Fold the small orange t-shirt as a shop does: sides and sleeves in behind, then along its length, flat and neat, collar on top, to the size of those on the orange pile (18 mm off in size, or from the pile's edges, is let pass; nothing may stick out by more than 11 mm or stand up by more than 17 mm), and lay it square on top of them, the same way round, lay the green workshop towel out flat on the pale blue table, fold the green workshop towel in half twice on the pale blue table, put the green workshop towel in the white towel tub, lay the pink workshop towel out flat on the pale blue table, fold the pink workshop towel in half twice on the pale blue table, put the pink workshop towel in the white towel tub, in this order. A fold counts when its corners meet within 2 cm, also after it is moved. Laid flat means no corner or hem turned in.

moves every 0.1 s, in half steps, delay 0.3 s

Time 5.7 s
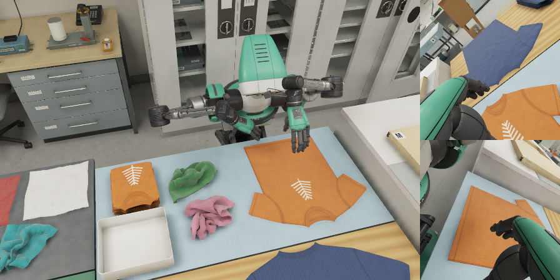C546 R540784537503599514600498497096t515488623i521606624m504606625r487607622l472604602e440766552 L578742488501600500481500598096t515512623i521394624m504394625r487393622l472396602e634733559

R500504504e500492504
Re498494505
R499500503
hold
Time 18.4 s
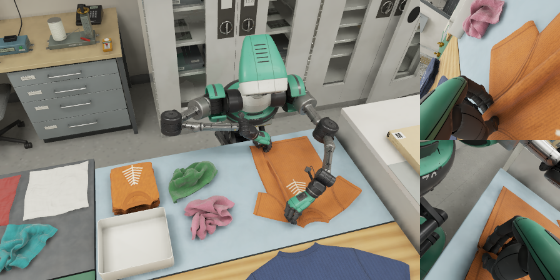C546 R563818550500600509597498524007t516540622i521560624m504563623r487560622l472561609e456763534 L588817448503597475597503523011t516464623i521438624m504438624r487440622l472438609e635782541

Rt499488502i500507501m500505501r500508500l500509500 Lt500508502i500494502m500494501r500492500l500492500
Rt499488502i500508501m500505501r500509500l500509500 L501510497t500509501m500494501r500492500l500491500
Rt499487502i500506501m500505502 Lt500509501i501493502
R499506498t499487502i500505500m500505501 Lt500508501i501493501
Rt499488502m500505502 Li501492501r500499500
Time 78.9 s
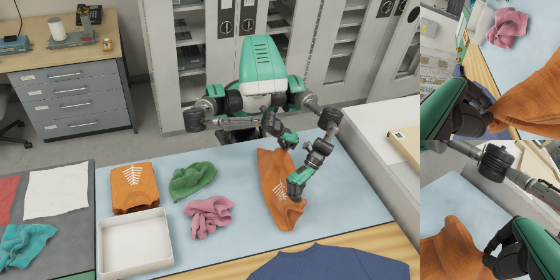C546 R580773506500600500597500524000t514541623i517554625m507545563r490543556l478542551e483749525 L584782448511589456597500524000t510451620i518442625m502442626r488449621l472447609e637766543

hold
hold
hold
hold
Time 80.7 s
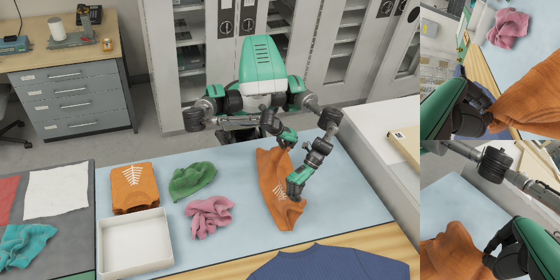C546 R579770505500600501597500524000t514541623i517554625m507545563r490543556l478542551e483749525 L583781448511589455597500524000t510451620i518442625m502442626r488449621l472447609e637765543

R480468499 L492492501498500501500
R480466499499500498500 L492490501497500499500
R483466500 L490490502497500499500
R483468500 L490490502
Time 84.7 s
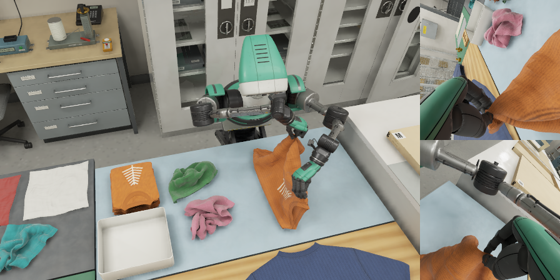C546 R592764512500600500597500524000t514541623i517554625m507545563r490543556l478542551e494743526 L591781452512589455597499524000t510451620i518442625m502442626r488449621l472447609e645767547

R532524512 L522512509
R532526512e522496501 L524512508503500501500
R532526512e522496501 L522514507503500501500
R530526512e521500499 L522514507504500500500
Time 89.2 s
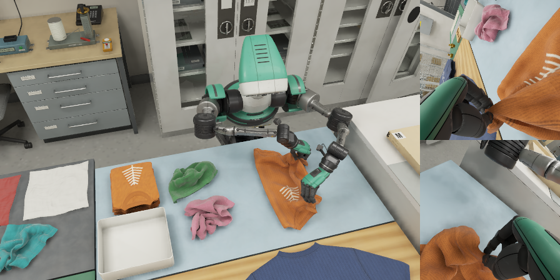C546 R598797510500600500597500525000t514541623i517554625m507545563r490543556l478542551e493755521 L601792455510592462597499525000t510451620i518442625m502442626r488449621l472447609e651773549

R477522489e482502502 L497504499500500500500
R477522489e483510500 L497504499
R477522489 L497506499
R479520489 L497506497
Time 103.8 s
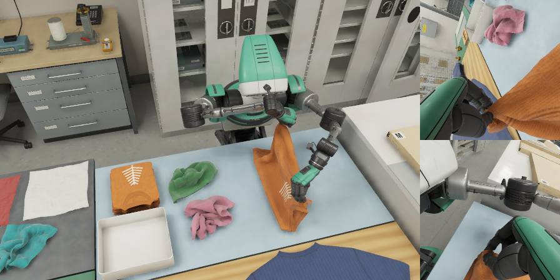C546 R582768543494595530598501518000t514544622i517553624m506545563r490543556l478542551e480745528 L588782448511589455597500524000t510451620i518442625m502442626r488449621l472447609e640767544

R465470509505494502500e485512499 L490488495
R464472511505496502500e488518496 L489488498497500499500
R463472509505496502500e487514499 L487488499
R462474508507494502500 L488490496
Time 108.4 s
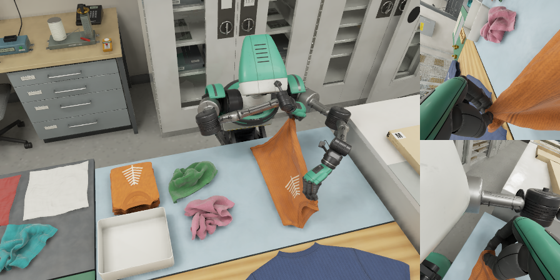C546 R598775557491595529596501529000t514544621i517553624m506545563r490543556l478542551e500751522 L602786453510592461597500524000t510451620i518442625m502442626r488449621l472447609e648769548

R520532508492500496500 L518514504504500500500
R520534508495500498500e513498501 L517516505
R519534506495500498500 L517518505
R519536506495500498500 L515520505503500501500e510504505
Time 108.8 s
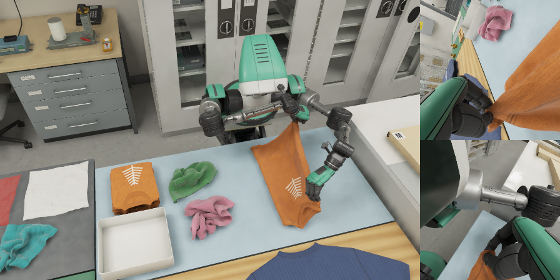C546 R603782558492597524596500529000t514544621i517553624m506545563r490543556l478542551e503751521 L605788454509592462597500524000t510451620i518442625m502442626r488449621l472447609e650771549

R519536506495500498500 L517516505504500500500
R518538508495500498500 L515516505504500500500
R515540507493500498500 L514522503504500500500
R515540505493500498500 L513522501
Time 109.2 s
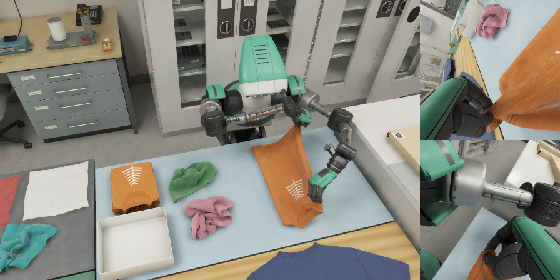C546 R607789559493598521596500529000t514544621i517553624m506545563r490543556l478542551e506751522 L609792454509593464597500524000t510451620i518442625m502442626r488449621l472447609e652772550

R512538504495500498500 L513520501504500500500
R510538505495500498500t506529484 L512518504
R510540505495500498500 L510516503504500500500
R508540505495500498500 L510516503503500501500
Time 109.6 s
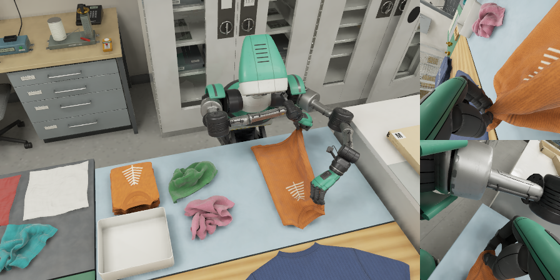C546 R610797560494598517596500529000t514544621i517553624m506545563r490543556l478542551e509753521 L611797455508594467597500524000t510451620i518442625m502442626r488449621l472447609e653774551

R508540504495502498500e507498502 L508516504503500501500
R505540502495502498500i506469481e508496504 L508516504503500501500
R505538502496500500500e509496501 L505514502504500500500
R503534503496500500500e508502499 L504514500
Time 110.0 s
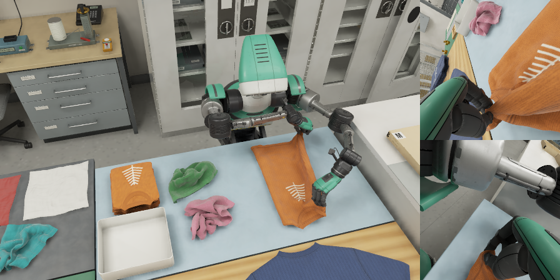C546 R612805561496599514596500529000t514545621i517553624m506545563r490543556l478542551e511754521 L614800456508595469597500524000t510451620i518442625m502442626r488449621l472447609e654776551

R503524501 L502508499503500501500
R501520502497500499500 L503506501
Rt506529483
hold
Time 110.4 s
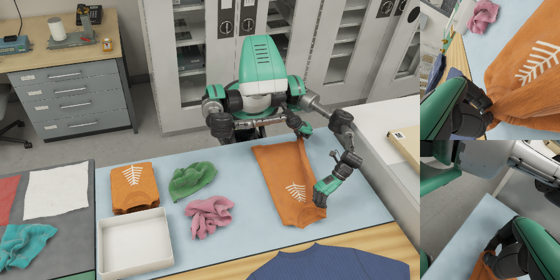C546 R613813561496599511596500529000t514545621i517553624m506545563r490543556l478542551e513754521 L615803456508595471597500524000t510451620i518442625m502442626r488449621l472447609e654777551

hold
R498500501
hold
R503502501t505525487i505473485 L499500503
R507506502t505521490i504476488 L498504507
R510508503t505519492i504479490r500500501 L498506507
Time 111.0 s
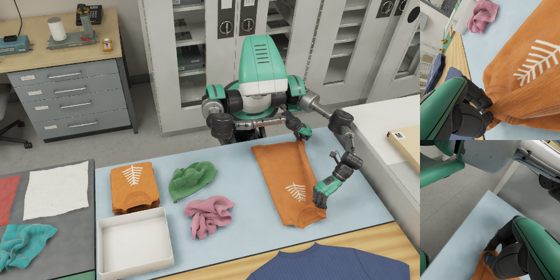C546 R613815561497599510596500529000t514545621i517553624m506545563r490543556l478542551e513754521 L615804456507596472597500524000t510451620i518442625m502442626r488449621l472447609e654777551

R510504503t503509497i502488495m500498503r500500503l501498502
R507500502t502495501i500501500m500500506r500496506l500499504
R505498502t502490502i499505501m500499507r500497508l500499505
Rt502488502i498507501l500499504
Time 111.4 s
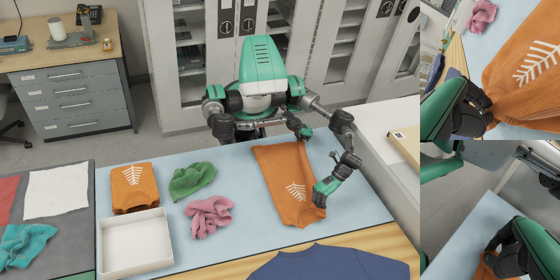C546 R615816561497599510596500529000t513544622i517554624m507544564r490543557l478541552e515755521 L615805457507596471597500524000t510451620i518442625m502442626r488449621l472447609e655778552

Rt502490502i499506501m500500502r500501503l500500502
R503498501t500495501i499505500m500500502r500500502l500500502
Ri500502500m500500502
R503498501m500500502
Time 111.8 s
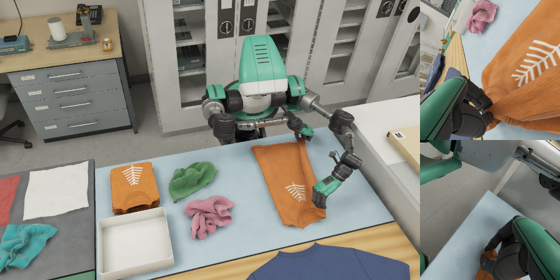C546 R615816562497599510596500529004t515532624i516560625m507543571r490540565l478540557e515755521 L615805457507596472597500524000t510451620i518442625m502442626r488449621l472447609e655778552

Rm500500502l501500501
Rt500499500i499502500
hold
Rl500499501
Ri500501500
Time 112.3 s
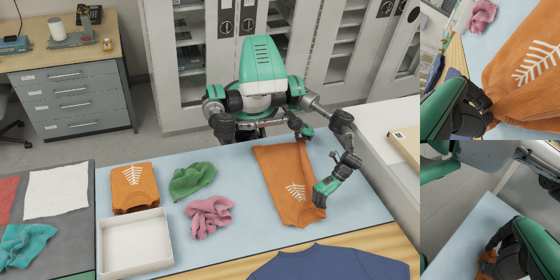C546 R616816562497599510596500529008t515530625i515563625m507543574r490540566l479540559e516755521 L615805457507596472597500524000t510451620i518442625m502442626r488449621l472447609e655778552

R501498502t500498500i500502500
hold
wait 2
R500496500t501498500i500503500
R500492500
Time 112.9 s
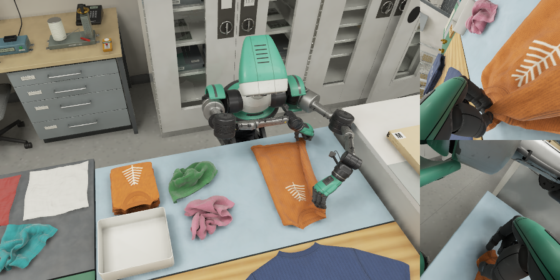C546 R616816562497599510596500529011t515528625i515565625m507543574r490540566l478539560e516755521 L615805457507596472597500524000t510451620i518442625m502442626r488449621l472447609e655778552

R500484500t500496500i500504500
R500476500
R500468500t500496500i500503500
R499462503e496484506
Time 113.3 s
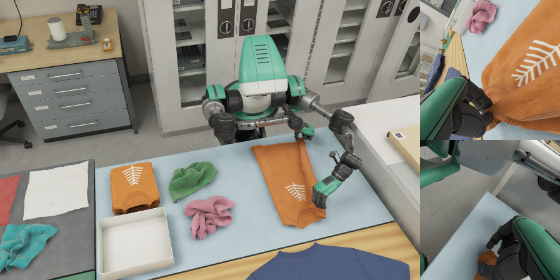C546 R616814562497599510596500529015t515526625i515568625m507543574r490540566l478539560e516754522 L615805457507596472597500524000t510451620i518442625m502442626r488449621l472447609e655778552

R499470503
R501482502
hold
hold
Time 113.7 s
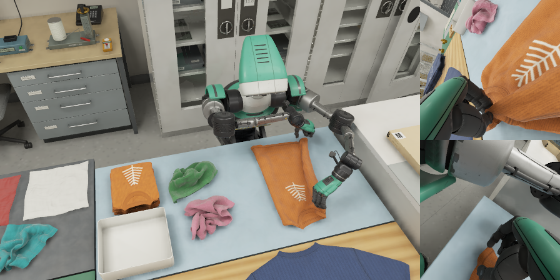C546 R616808562497599510596500529020t515522625i515571625m507543574r490540566l478539560e515752522 L615805457507596471597500524000t510451620i518442625m502442626r488449621l472447609e655778552

hold
hold
R490498497i500501500
R482496492500502500500t500498500i500502500
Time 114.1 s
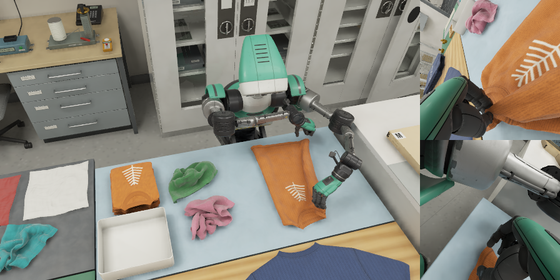C546 R616807562497599510596500529021t515522625i515571625m507543574r490540566l478539560e515752522 L615805457507596472597500524000t510451620i518442625m502442626r488449621l472447609e655778552

R468494484t500497500i500503500
R461492480499504498500t500498500i500502500
R453490477t500496500i500503500
R451490476500504500500t500498500i500502500e442498498
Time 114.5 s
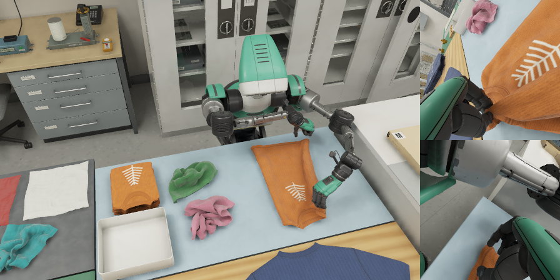C546 R613807560497599510596500528023t515520625i515573625m507543574r490540566l478539560e511752522 L615805457507596472597500524000t510451620i518442625m502442626r488449621l472447609e655778552

R453490477500504500500t500496500i500504500e442498500
R458492479500504500500t500498500i500502500e451502501
R466494483500502500500t500497500i500503500e460506500
R474496488500502500500e471502502
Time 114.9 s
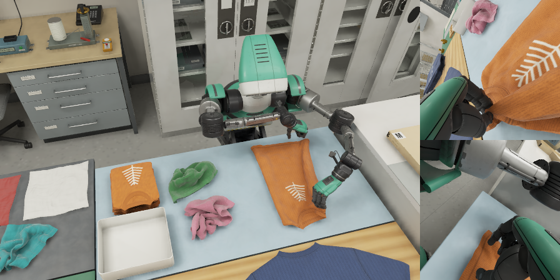C546 R604805555498600510597499525028t515517625i515577625m507543574r490540566l478539560e500752521 L615805457507596471597500524000t510451620i518442625m502442626r488449621l472447609e655778552

R485496495
hold
R500498500
hold
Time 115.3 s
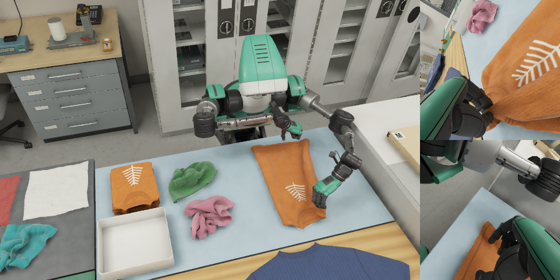C546 R598804553499600510597498524032t515515625i515579625m507543574r490540566l478539560e493753521 L615805457507596472597500524000t510451620i518442625m502442626r488449621l472447609e655778552

hold
R504502500
R511506502
R518512502
R520516503
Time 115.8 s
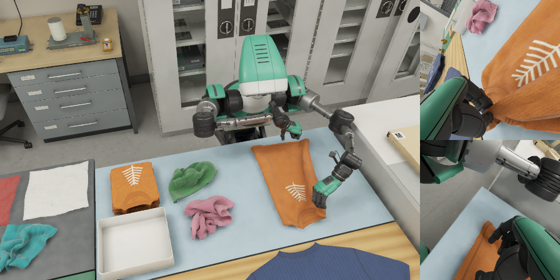C546 R598804553499600510597499524032t515514625i515579625m507543574r490540566l478539560e494753521 L615805457507596472597500524000t510451620i518442625m502442626r488449621l472447609e655778552

R520520503497500499500
R518522504t500499500
R514524503
R510526503i500501500
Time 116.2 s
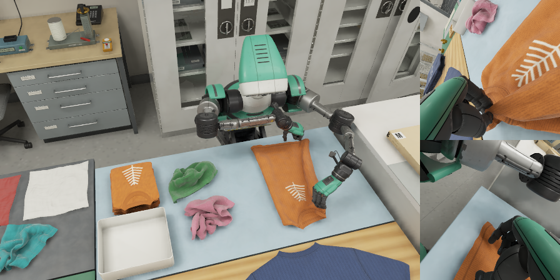C546 R602807553499600509597499524032t515514625i515579625m507543574r490540566l478539560e498753521 L615805457507596472597500524000t510451620i518442625m502442626r488449621l472447609e655778552

R505526502
R503526501e506500500
R503520501e504498500
R500516500
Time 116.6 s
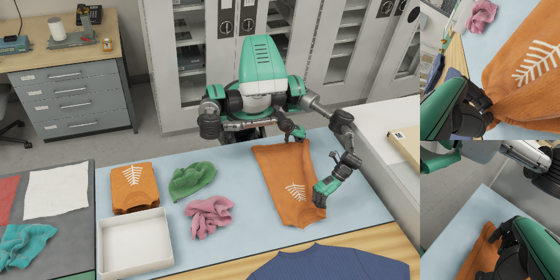C546 R604812554499600509597499524033t515514625i515580625m507543574r490540566l478539560e501755520 L615805457507596472597500524000t510451620i518442625m502442626r488449621l472447609e655778552

hold
hold
hold
hold
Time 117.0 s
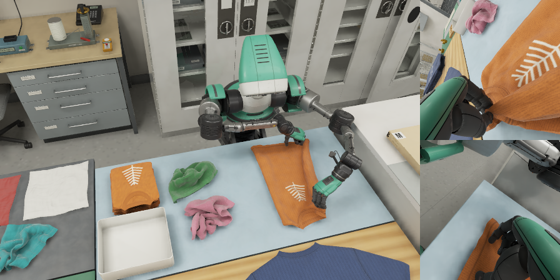C546 R604816554499600509597499524033t515514625i515580625m507543574r490540566l478539560e501755520 L615805457507596472597500524000t510451620i518442625m502442626r488449621l472447609e655778552

R501500502
R501504502
R501508502
R501510502
R498508501
R498508501
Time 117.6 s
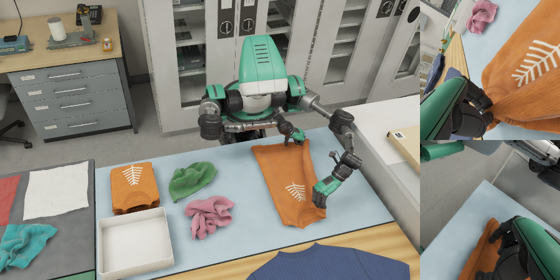C546 R605816554499600509597499524033t515514625i515580625m507543574r490540566l478539560e502755520 L615805457507596472597500524000t510451620i518442625m502442626r488449621l472447609e655778552

R498508501
R501508502
hold
Rt501500500
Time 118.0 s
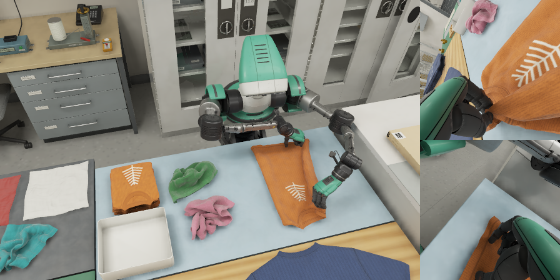C546 R605818554499600509597498524033t515514625i515580625m507543574r490540566l478539560e502756520 L615805457507596471597500524000t510451620i518442625m502442626r488449621l472447609e655778552

R498506501
R498506501499500498500
Rt501500500
hold
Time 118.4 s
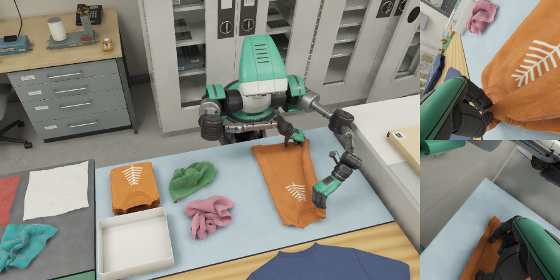C546 R605818554499600509597499524034t514513624i515580625m507543574r490540566l478539560e502756520 L615805457507596472597500524000t510451620i518442625m502442626r488449621l472447609e655778552

Rt501503500i500496500
Rt501514498i501486498m500500498r500501498l501501498
Rt502524496i502477496m500500497r500500497
Rt502524495i502480495m500500497r500500497l501500497
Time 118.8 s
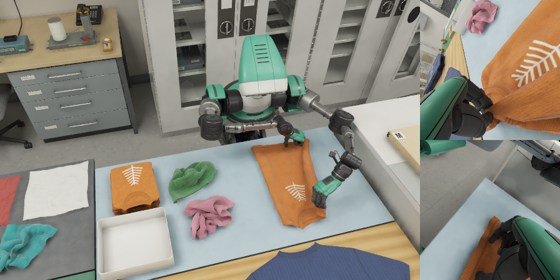C546 R605818554499600508597499524033t515513624i515580625m507543574r490540566l478539560e502755520 L615805457507596472597500524000t510451620i518442625m502442626r488449621l472447609e655778552

R500506500t501513498i501490498
Rt500497501i499504501m500500501r500500501l500500501
Rt499485504i498515504m500500502r500500502l500500502
Rt499481504i498517504r500500502
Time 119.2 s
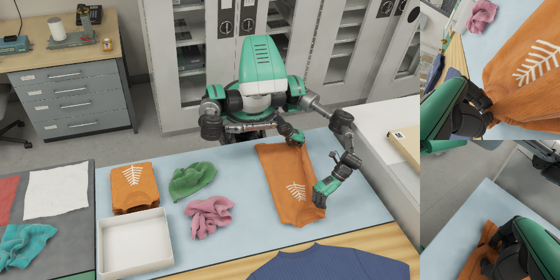C546 R605819554499600508597499524000t516537620i517557621m507543571r490540563l479539557e502756520 L615805457507596472597500524000t510451620i518442625m502442626r488449621l472447609e655778552

Rt499482503i499516502m499500502r500500502l500500502
Rt499484502i499511501r500500501
Rt498487501i499508500
Rt498488500m500500501
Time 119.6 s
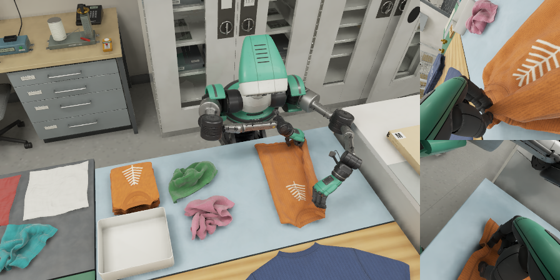C546 R605818554500600508597498524020t516524624i515574625m506543573r490540566l479539559e502756520 L615805457507596471597500524000t510451620i518442625m502442626r488449621l472447609e655778552

Rt499498500i500501500
R498506501t500515498i501487498m500500499r500500499l500500499
Rt502530494i503473495m500500497r500500497l500500497
R500506500t504540486i505464488l501500497
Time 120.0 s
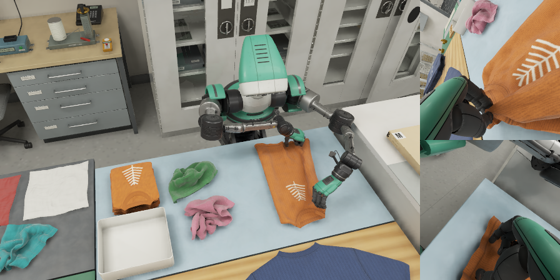C546 R605818554499600508597499524031t516516624i515581625m506543574r490540566l479539560e502756520 L615805457507596471597500524000t510451620i518442625m502442626r488449621l472447609e655778552

R500504500t503530488i504473490m500500497r500500497
R500502500t501514495i501488496m500500497r500500497l501501498
R499504503t499506499i499495499m500500497r500500497l501500498
Rt499501501i499499501m501500497r500500497l500500498
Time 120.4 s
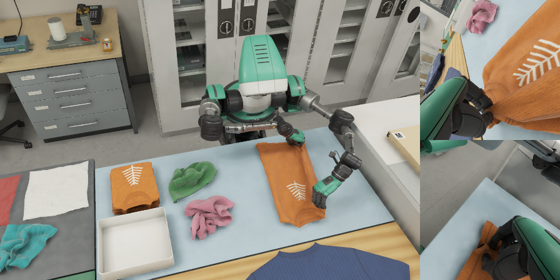C546 R605819554499600508597499524000t518541619i519557621m506543571r490540563l479539557e502756520 L615805457507596472597500524000t510451620i518442625m502442626r488449621l472447609e655778552

R500506500t499499501i499501501m501500497r500500497l500500498
R500508500t499498502i499502502m500500497l500500498
Rt499497501i499503501
Rt499492502i499506501m500500502r500500502l500500502
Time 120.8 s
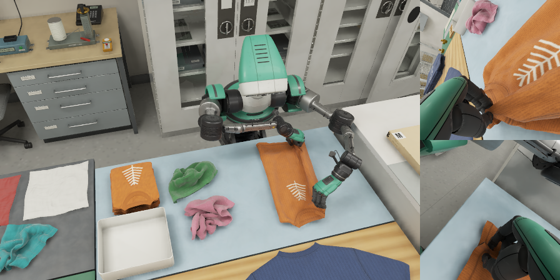C546 R605818554500600508597498524000t517541621i517558623m507543567r490540559l479540554e502756520 L615805457507596471597500524000t510451620i518442625m502442626r488449621l472447609e655778552

R499508498t499485503i499510502m500500507r500500504l500501504
Rt499483503i499511502r499502506l500499505 L500500500
Rt499483503i499510502m500500505r499501505l500499504
R498508501t498484502i498508502
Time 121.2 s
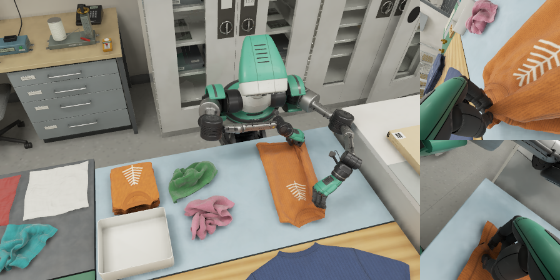C546 R605818554500600508597498524000t516538622i516562623m507543568r491540561l479540555e502756520 L615805457507596471597500524000t510451620i518442625m502442626r488449621l472447609e655778552

Rt498485502m500500502
Rt498486502i499504501
R497508499t499499501i500498500
R497508499t500509499i501490498m500501499r500500499l501500499
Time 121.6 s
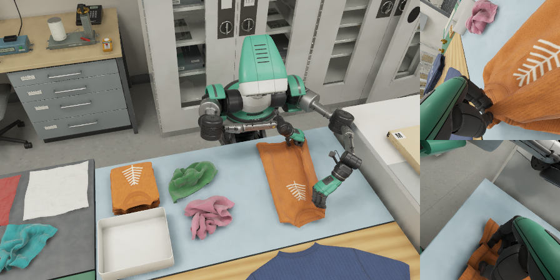C546 R605818554500600508597498524017t516525624i515571626m507543574r490541565l478539559e502756520 L615805457507596471597500524000t510451620i518442625m502442626r488449621l472447609e655778552

Rt501518496i503483495m500500497r500500497l501500497
Rt501521494i503481494m500500497
R500504500t502520493i503482493m500500497r500500497l501500497
R501502502t501512496i501489496m500500497r500500497
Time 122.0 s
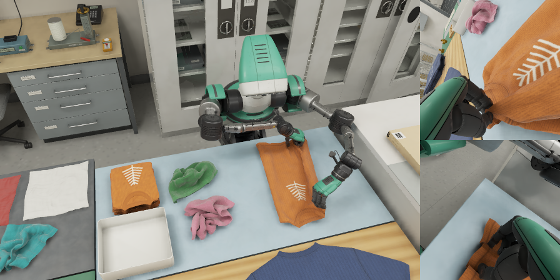C546 R604818554500600508597499524006t516532623i516561624m507544573r490540564l479539558e502756520 L615805457507596472597500524000t510451620i518442625m502442626r488449621l472447609e655778552

R501504502t501508498i501493498m500500497l501501498
Rt500504499i500496499m500500497r500501497l500501498
R500506500t500502500i500499500m500500497l500500498
R500508500t500499501i500501501m500500497r500501497l500500498
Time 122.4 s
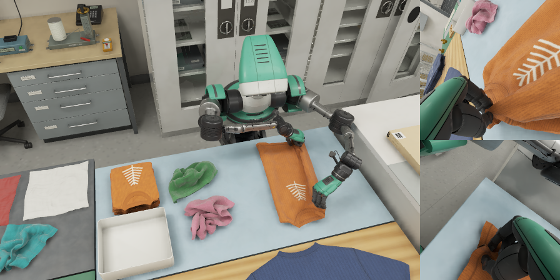C546 R605818554500600508597498524000t516539621i517556622m507543569r490540561l479539555e502756520 L615805457507596471597500524000t510451620i518442625m502442626r488449621l472447609e655778552

Rt499497502i499502502l500501499
Rt499496502i499503502m500501499r500501499
Rm500501501r500501501l500501501
R498508501t499494501i499505501m499501503r500500502l500500502
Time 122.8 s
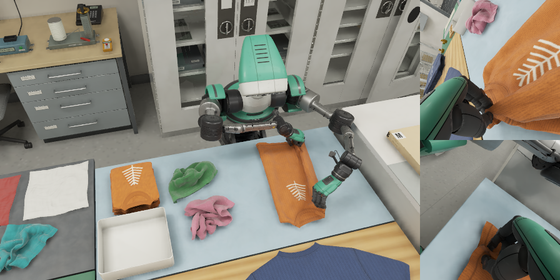C546 R605818554500600508597498524000t516539622i516557623m507544565r490541557l479540552e502756520 L615805457507596471597500524000t510451620i518442625m502442626r488449621l472447609e655778552

Rt499492502i499506502m499500504r500499506l501499505
Rt499491502i499506501m500499508r500499504l500499503
R500506500t499494502i499504501m500500504l500499502
Rt499494502i499504501m500500502r500500502l500500502
Rt500496501i500502501m500500502r500499504l501499503
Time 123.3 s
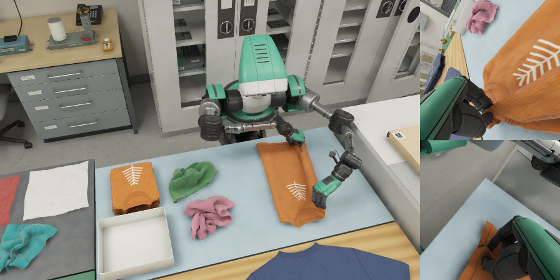C546 R605818554500600508597498524000t516537623i516559624m506544568r490541562l479540556e502756520 L615805457507596472597500524000t510451620i518442625m502442626r488449621l472447609e655778552

R497508499t501509497i502491497m500500501r500499502l501500501
Rt502522491i504478490m500500498r500500498l500500498
Rt504531485i506470484m500500497l501500497
Rt503529485m500500497r500500497l501500497
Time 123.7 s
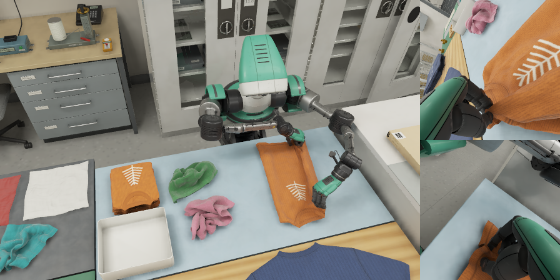C546 R605818554500600508597498524002t516535623i516561625m506544573r490540565l479539559e502756520 L615805457507596471597500524000t510451620i518442625m502442626r488449621l472447609e655778552

Ri506472485m500500497r500500497
R500506500t504529484m500500497l500500498
Rt504530484i506471484m500500497r500500497l500500498
R500508500i506470483m500500497l500501498
